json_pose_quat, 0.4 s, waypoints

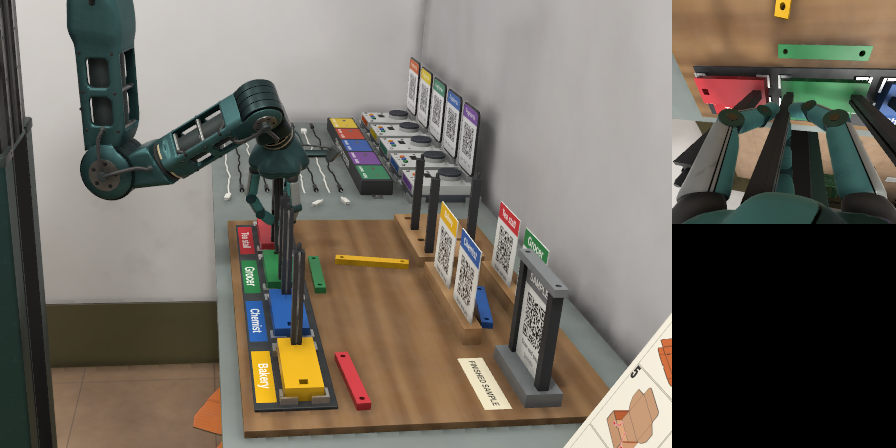R 346 22 106, 3 15 -99, -52 -84 -15, 12, tips 0 -15 153, 13 8 152, -11 6 151. Base. Camera 202 -1348 633, 16 92 -36, 99 -16 5
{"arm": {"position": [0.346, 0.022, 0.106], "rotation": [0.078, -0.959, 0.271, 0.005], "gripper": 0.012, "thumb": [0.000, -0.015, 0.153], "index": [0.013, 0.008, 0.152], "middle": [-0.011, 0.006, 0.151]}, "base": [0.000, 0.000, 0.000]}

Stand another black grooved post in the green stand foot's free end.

{"arm": {"position": [0.346, 0.022, 0.096], "rotation": [0.077, -0.961, 0.264, 0.007], "gripper": 0.000, "thumb": [0.000, 0.002, 0.143], "index": [-0.007, -0.005, 0.140], "middle": [0.005, -0.004, 0.140]}}
